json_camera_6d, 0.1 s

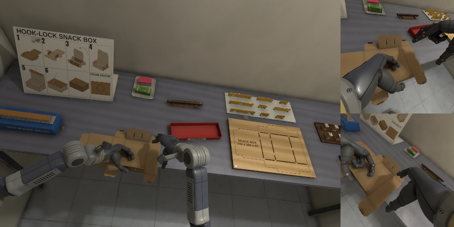R -45 165 873, -38 57 73, -32 -82 47, 96, tips 16 -11 123, 23 104 125, 6 105 126, -10 40 66, -21 39 59. L -175 208 873, 56 71 43, -13 59 -80, 50, tips 15 -14 124, 24 -79 125, 6 -78 125, -10 -40 66, -21 -39 60. Base. Camera 884, 15 -56 -82
{"right": {"position": [-0.045, 0.165, 0.873], "rotation": [-0.869, 0.060, -0.491, -0.323, -0.822, 0.470], "gripper": 0.096, "thumb": [0.016, -0.011, 0.123], "index": [0.023, 0.104, 0.125], "middle": [0.006, 0.105, 0.126], "ring": [-0.010, 0.040, 0.066], "little": [-0.021, 0.039, 0.059]}, "left": {"position": [-0.175, 0.208, 0.873], "rotation": [0.815, -0.392, -0.426, -0.134, 0.588, -0.797], "gripper": 0.050, "thumb": [0.015, -0.014, 0.124], "index": [0.024, -0.079, 0.125], "middle": [0.006, -0.078, 0.125], "ring": [-0.010, -0.040, 0.066], "little": [-0.021, -0.039, 0.060]}, "base": [0.000, 0.000, 0.000]}

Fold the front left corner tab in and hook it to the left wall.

{"right": {"position": [-0.044, 0.166, 0.874], "rotation": [-0.867, 0.056, -0.496, -0.323, -0.821, 0.472], "gripper": 0.096, "thumb": [0.015, -0.010, 0.124], "index": [0.024, 0.103, 0.125], "middle": [0.006, 0.104, 0.126], "ring": [-0.010, 0.040, 0.066], "little": [-0.021, 0.039, 0.060]}, "left": {"position": [-0.174, 0.212, 0.877], "rotation": [0.819, -0.391, -0.419, -0.133, 0.581, -0.803], "gripper": 0.056, "thumb": [0.015, -0.015, 0.124], "index": [0.024, -0.079, 0.125], "middle": [0.005, -0.090, 0.127], "ring": [-0.010, -0.040, 0.066], "little": [-0.021, -0.039, 0.060]}, "base": [0.000, 0.000, 0.000]}
